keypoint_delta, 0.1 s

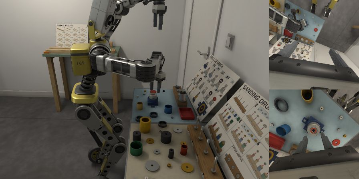R 129 522 1099, 0 100 0, -70 0 72, 45. L 139 161 1229, 0 100 0, -15 0 99, 110. Base. Camera 613, 0 43 90, 100 0 0

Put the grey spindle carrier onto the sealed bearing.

R526496523505500507494500495 L500500500 B500500500
